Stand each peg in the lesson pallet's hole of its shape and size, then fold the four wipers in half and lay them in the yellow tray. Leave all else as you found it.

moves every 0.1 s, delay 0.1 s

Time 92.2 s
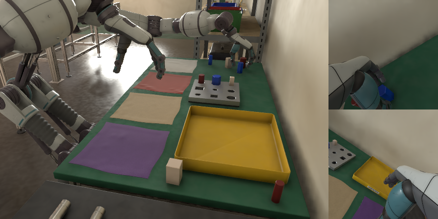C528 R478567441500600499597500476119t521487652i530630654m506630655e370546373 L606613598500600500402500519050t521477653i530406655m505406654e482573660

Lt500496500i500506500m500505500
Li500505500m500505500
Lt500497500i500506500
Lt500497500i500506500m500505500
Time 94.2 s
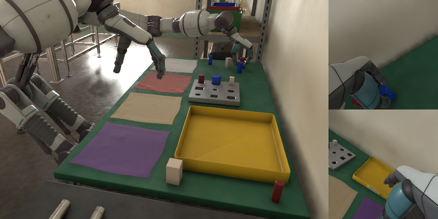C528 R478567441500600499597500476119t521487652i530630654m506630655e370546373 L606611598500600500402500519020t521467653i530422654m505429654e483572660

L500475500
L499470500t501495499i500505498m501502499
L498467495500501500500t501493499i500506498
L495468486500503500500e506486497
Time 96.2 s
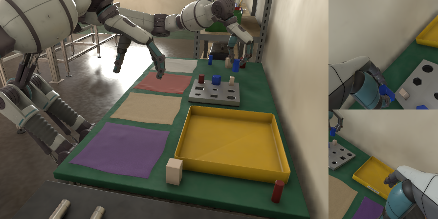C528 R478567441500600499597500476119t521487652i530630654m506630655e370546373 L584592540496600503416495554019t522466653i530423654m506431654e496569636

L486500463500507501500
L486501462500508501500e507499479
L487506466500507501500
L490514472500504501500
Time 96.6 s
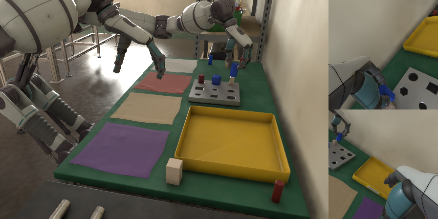C528 R478567441500600499597500476119t521487652i530630654m506630655e370546373 L578592525495600504423494563019t522466653i530423654m506431654e499569627

L493521481500502500500t501491498i500507498m500502499
L497523491
L498520497
L499516500499500500500
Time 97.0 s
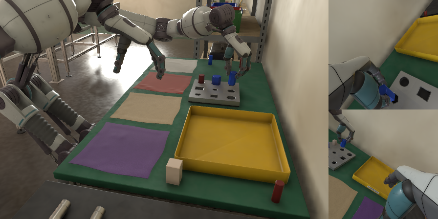C528 R478567441500600499597500476119t521487652i530630654m506630655e370546373 L575601518495600504424493565019t522466653i530423654m506431654e498574625

L500510500
hold
hold
hold
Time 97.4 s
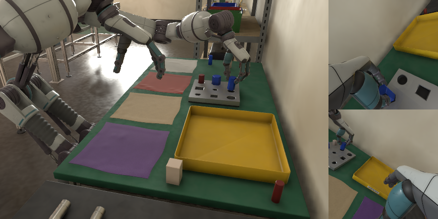C528 R478567441500600499597500476119t521487652i530630654m506630655e370546373 L575604518495600503425494565019t522466653i530423654m506431654e497575625

L500500501499498499500
L500501503497496497500
L500502503497495496500
L500503502497496497500
L500502501
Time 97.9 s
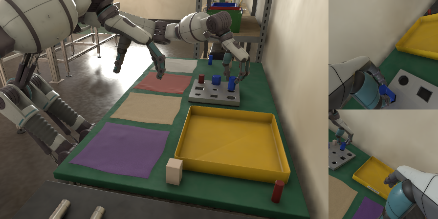C528 R478567441500600499597500476119t521487652i530630654m506630655e370546373 L576605518498600500421499561019t522466653i530423654m506431654e496578628

hold
hold
hold
hold
L500501500500500499500
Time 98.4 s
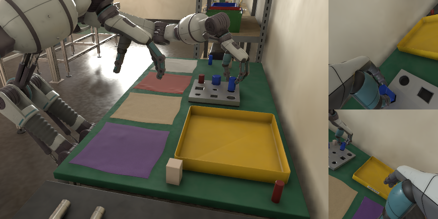C528 R478567441500600499597500476119t521487652i530630654m506630655e370546373 L576605519499600499420500561019t522466653i530423654m506431654e496578628

L500502500
L499503500
L500503500
L500504500
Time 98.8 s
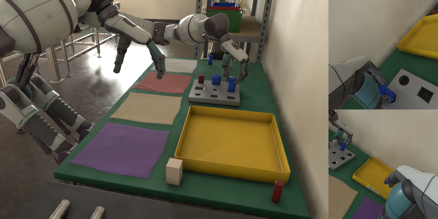C528 R478567441500600499597500476119t521487652i530630654m506630655e370546373 L576606519500600499420501561019t522466653i530423654m506431654e495578629

L500505500
L500506500
L500506500
L500506500e499499502
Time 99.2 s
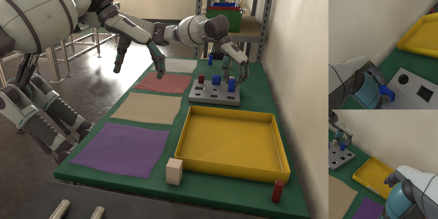C528 R478567441500600499597500476119t521487652i530630654m506630655e370546373 L576608519500600499420501561019t522466653i530423654m506431654e495580629

L500505500
L500504500
L500505500
L500504500
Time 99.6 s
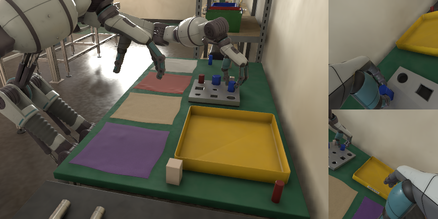C528 R478567441500600499597500476119t521487652i530630654m506630655e369546373 L576611519500600499420501561019t522466653i530423654m506431654e494580629

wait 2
Lt501493499i500505499
Lt500498500i500502500m500501500
Lt500501500i500499500m500499500
hold
Lt500501500i500499500m500499500
Li500499500m500498500
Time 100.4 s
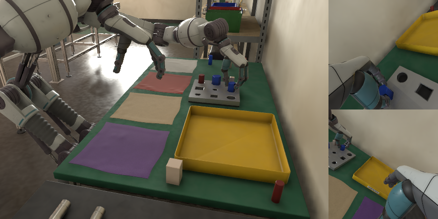C528 R478567441500600499597500476119t521487652i530630654m506630655e369546373 L575611519500600499420501561022t522468653i530421655m505430654e494580629

Lt500503500i500497500m500496500
Lt500506500i500493500m500491500
Lt500509500i500490500m500485500
Lt500506500i500493500m500485501
Lt500502500
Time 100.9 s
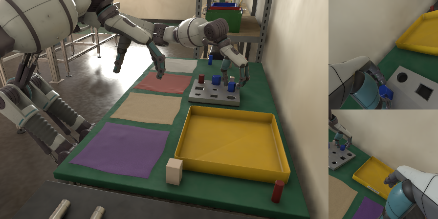C528 R478567441500600499597500476119t521487652i530630654m506630655e369546373 L575611519500600499420501561041t521475653i530412655m505415654e494580629

Lt500499500
Lt500498500
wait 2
R501501497t500503501i500497501m500497500 L500495500t500501500i500498500m500498500
R503503494t500506501i500493501m500493500 L500488500
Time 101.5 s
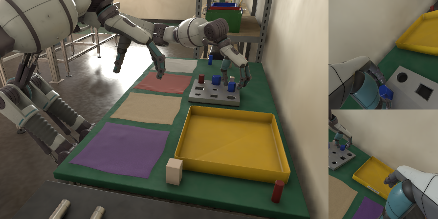C528 R478567441500600499597500476119t521487652i530629654m506630654e369546373 L575611519500600499420501561043t522474653i530411655m505411655e494580629

R504504490t500510501i500490501m500490500 L500480500i500498500
R506505487t500511501i500490500m500489500 L500475501
R507507484500501500500t500511500i500490500m500489500 L500470506
R509508481t500511500i500490500m500489500 L499468513
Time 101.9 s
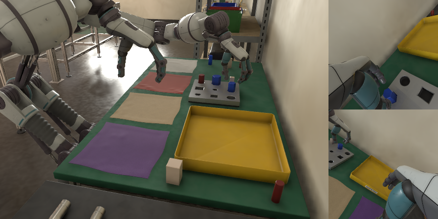C528 R480569436500600499597500476096t522500654i530616655m506617654e367546373 L576601520500600499420501561045t521475653i530409655m505409655e496576629

R510509479t500510500i500490500m500489500 L499477527500499500500
R511509478t500510500i500489500m500489500 L498490540e491493532
R511510477500501499500t500511500i500490500m500489500 L498499548e487496538
R511510477t500507500i500496500m500498500 L498500549e485497538
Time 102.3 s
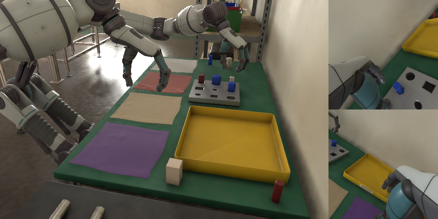C528 R485573427500600500597500475070t522512654i530603655m506603654e364546373 L575594534501600499420501560045t521475653i530409655m505409655e493573641

R511510476500501500500t500498500i500501500m500499500 L498502548500499501500e483498536
R511510476t500498500i500499500m500498500 L499501547
R511510476t500502500i500497500 L498501547
R511511477499501499500t501513499i500492499m500497499 L498502548
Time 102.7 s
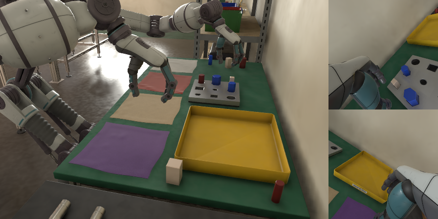C528 R489577417499600500597501474067t522513654i530601655m506600655e362546373 L574595554500600499419501559045t521475653i530409655m505409655e485572656

R511510477t500501500i500499500m500499500 L498501548500499500500
R511510476500501500500t499500500i500499500 L497502547
R511510476500501500500t499496500i500502500 L498501548e479491531
R511510477i500501500 L498501548501499501500
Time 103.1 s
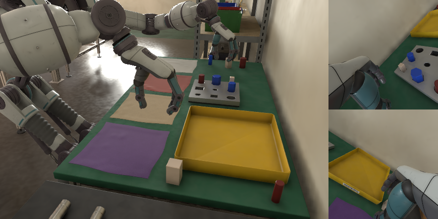C528 R494581407500600500596500473062t521517653i530598655m506599654e362547373 L573595574501600499419501558045t521475653i530409655m505409655e476570669

R511510477 L498501548
R511510476500501500500 L498501547
R512510476 L498501548500499500500
R511510477 L498502548
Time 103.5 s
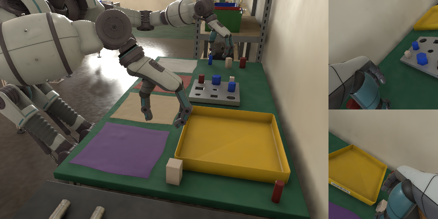C528 R499586397500600501596501472062t521517653i530599655m506599654e364549373 L572595594500600499418501557045t521475653i530409655m505409655e467567681

R511510477499501499500 L498502548e478488523
R511511477 L498502547500499501500
R510513478500501500500 L498500548
R509516480500501500500 L498501547
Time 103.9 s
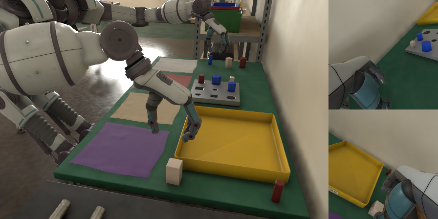C528 R503590387500600501596500471062t521517653i530599655m506599654e366551374 L571596614500600499417500557045t521475653i530409655m505409655e457562690

R506520486 L498502545500499500500
R504522492 L498503541
R502520496 L498508532
R501516498 L499512523
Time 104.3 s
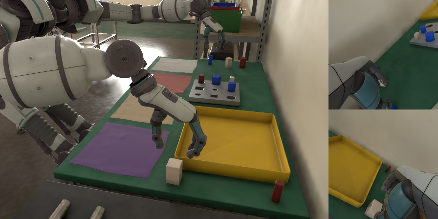C528 R505599383500600500596500471062t521517653i530599655m506599654e367553374 L570597631500600499417501556045t521475653i530409655m505409655e450559696

R500513499500501500500 L500516512
R500510500e500499500 L500513505
R500505500e500498500 L500508501
Re500498500
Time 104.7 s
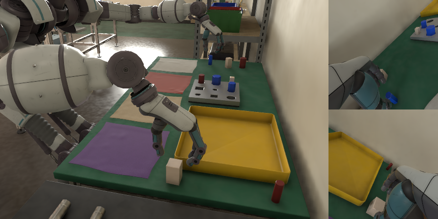C528 R506603383500600500595500470062t521517653i530599655m506599654e366553374 L570603634500600499417500556045t521475653i530409655m505409655e448560697

L500500500
hold
R500501500
R500509500
R499519500499500500500
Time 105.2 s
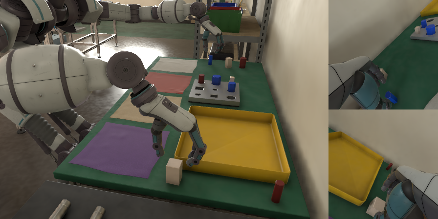C528 R505603383500600500595500470062t521517653i530599655m506599654e366553374 L570603634500600499417500556045t521475653i530409655m505409655e448559697

R499524501
R499522501
R499514500
hold
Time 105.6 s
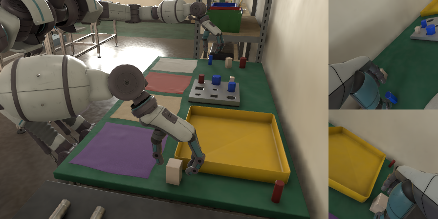C528 R505612383500600500595500470062t521517653i530599655m506599654e366555374 L570603634500600499417500556045t521475653i530409655m505409655e448559697

hold
R500500500500501500500
hold
hold
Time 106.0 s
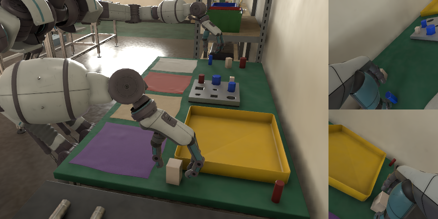C528 R505613383500600500595500469062t521517653i530599655m506599654e366555374 L570603634500600499417500556045t521475653i530409655m505409655e448559697

Rt500502500i500498500m500498500
Rt500505500i500495500m500495500
Rm500495500
Rt500505500i500495500m500495500
Rt500504500i500495500m500495500
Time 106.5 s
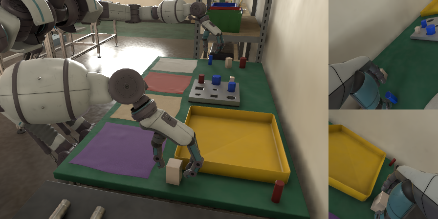C528 R505613383500600500595500469053t521521653i530594655m506594654e366555374 L570603634500600499417500556045t521475653i530409655m505409655e448559697

Rt500504500i500495500m500495500
Rt500504500i500495500m500495500
Rt500504500i500495500m500495500
Rt500504500i500495500m500495500
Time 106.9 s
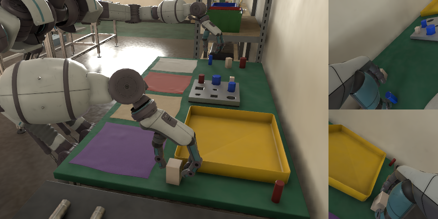C528 R505613383500600500595500469042t522526653i530588655m506588654e366555374 L570603634500600499417500556045t521475653i530409655m505409655e448559697

Rt500504500i500495500m500495500
Rt500504500i500495500m500495500
Rt500504500i500494500m500495500
Rt499500500i500499500m500499500
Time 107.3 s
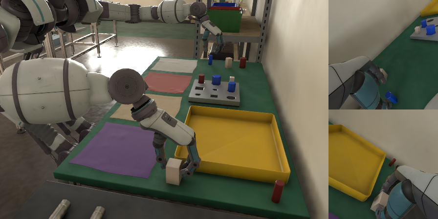C528 R505613383500600500595500469034t522529654i530583655m506583655e366555374 L570603634500600499417500556045t521475653i530409655m505409655e448559697

Rt500505499i500497499m500499499
Rt500510498i500495498m500498499
Rt501513497i500493498m500497498
hold
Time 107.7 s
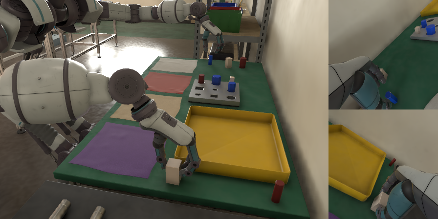C528 R505613383500600500595500469032t521530653i530582654m506583654e366555374 L570603634500600499417500556045t521475653i530409655m505409655e448559697

Rt501512498i500492498m500495499
hold
hold
R500495500
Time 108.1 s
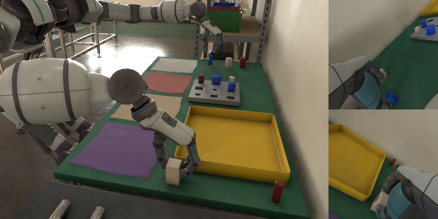C528 R505613383500600500595500469032t521530653i530582654m506583655e366555374 L570603634500600499417500556045t521475653i530409655m505409655e448559697

R500489500
R500482500
R500478501
R501472503
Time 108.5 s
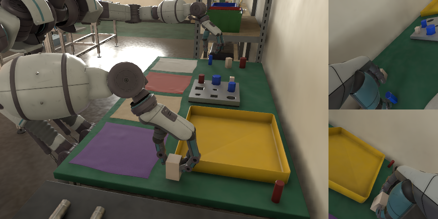C528 R505606383500600500595500469032t521530653i530582654m506583655e366554374 L570603634500600499417500556045t521475653i530409655m505409655e448559697

R502470508
R505475520
R508483531
R510492538500499500500
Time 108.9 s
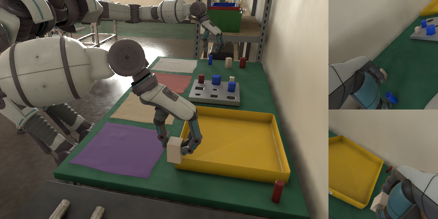C528 R507596390500600500595500469032t521530653i530582654m506583655e369554374 L570603634500600500417500556045t521475653i530409655m505409655e448559697

R510497540e519505502
R510500540
R510499539
R510500540500499500500
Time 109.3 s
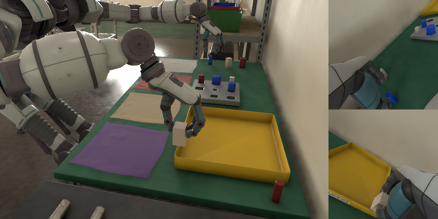C528 R511595407500600499595500470031t521530653i530582654m506583655e378557375 L570603634500600500417500556045t521475653i530409655m505409655e448560697

R510500540
R510500540501499501500
R510500539
R510500540500499500500
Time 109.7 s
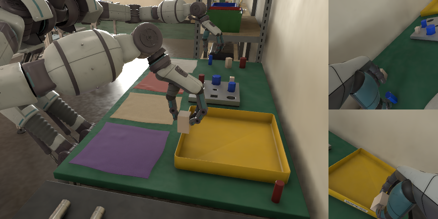C528 R515596424500600500596500471031t521530653i530582654m506583655e389561378 L570603634500600500417500556045t521475653i530409655m505409655e448560697

R510500540
R509500540500499500500
R509500540
R510500540500499500500e530506512
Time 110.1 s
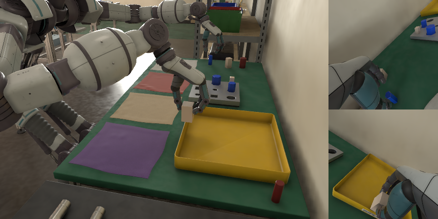C528 R519596440500600500596500472031t521530653i530582654m506583655e401566383 L570603634500600500417500556045t521475653i530409655m505409655e448560697

R510499540500499500500
R510500540
R510499540500499500500
R510500539
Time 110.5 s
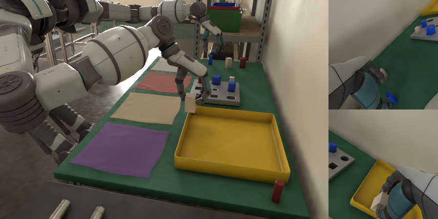C528 R523595457500600500596500473031t521530653i530582654m506583655e414569389 L570603634500600500417500556045t521475653i530409655m505409655e448560697

R509500539500499500500
R510500540
R510499540500499500500
R510500540
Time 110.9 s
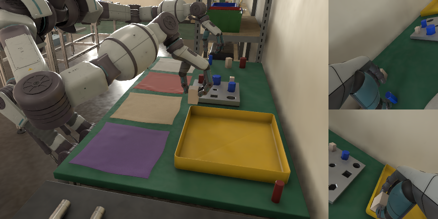C528 R528596473500600500597500474031t521530653i530582654m506583655e427571397 L570603634500600500417500556045t521475653i530409655m505409655e448560697

R510500540
R509500540500499500500
R509499540
R510499539
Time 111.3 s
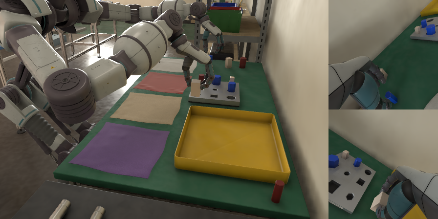C528 R532596490500600500597500475031t521530653i530582654m506583655e439573407 L570603634500600500417500556045t521475653i530409655m505409655e448560697

R510500540501499500500
R509501540
R509500539
R510499539e524503531
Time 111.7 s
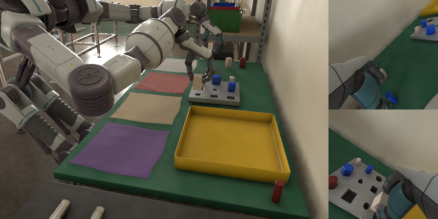C528 R536596507500600501597501476031t521530653i530582654m506583655e450573419 L570603634500600500417500556045t521475653i530409655m505409655e448560697

R510499539500499499500e523503532
R509503537
R508506533
R505511524500500500500
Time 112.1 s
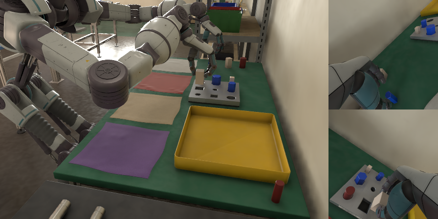C528 R540597522500600500597500476031t521530653i530582654m506583655e459574431 L570603634500600500417500556045t521475653i530409655m505409655e448560697

R503516514
R501516506
R500512501
R500506500
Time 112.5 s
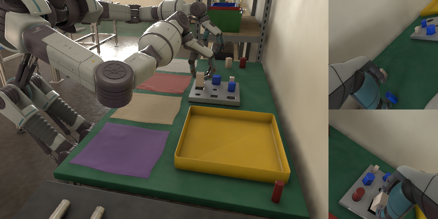C528 R541603526500600500597500476031t521530653i530582654m506583655e459577434 L570603634500600499417500556045t521475653i530409655m505409655e448560697

hold
R500500500
hold
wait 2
R500501501499500501500
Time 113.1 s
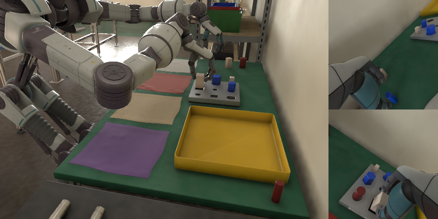C528 R541603526500600500597500476031t521530653i530582654m506583655e459577434 L570603634500600499417500556045t521475653i530409655m505409655e448560697

R501501501498501501500e505490502
R501502501498501501500e505486500
R500502500e503487497
R499503500
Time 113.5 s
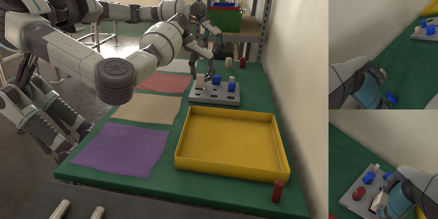C528 R541605526499600498597501475031t521530653i530582654m506583655e461573434 L570603634500600499417500556045t521475653i530409655m505409655e448560697

R500502499
R500503500
R500504500
R500505500
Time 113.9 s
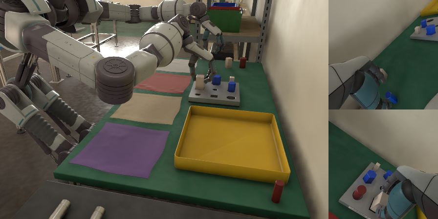C528 R541606526499600498597501475031t521530653i530582654m506583655e461573433 L570603634500600499417500556045t521475653i530409655m505409655e448560697

R500505500t502512498m500495498
R500505500
R500505500
R500506500
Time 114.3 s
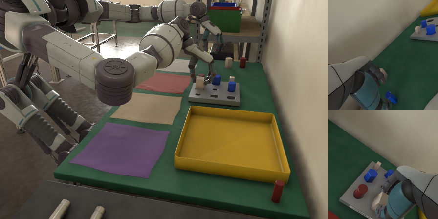C528 R541608526499600498597501475031t522530653i530582654m506582654e460574433 L570603634500600499417500556045t521475653i530409655m505409655e448560697

R500505500
R500504500
R500503500
R500502500
